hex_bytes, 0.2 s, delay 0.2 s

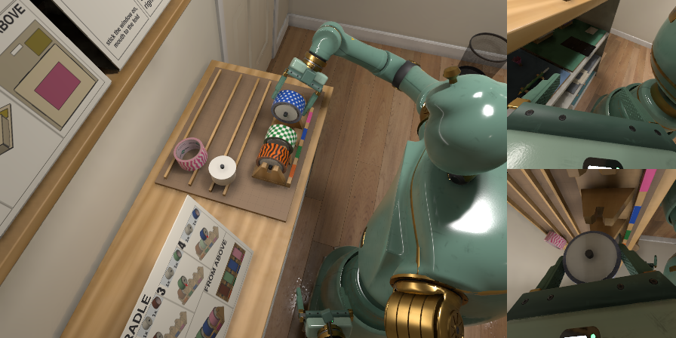R 98 823 713, -49 71 -51, 87 40 -29, 93. L 172 1027 206, -4 47 88, 100 4 2, 110. Camera 1823, -1 86 51, 100 1 0

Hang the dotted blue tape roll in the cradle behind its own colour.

83D83886C8008008003E8800800800800800800000
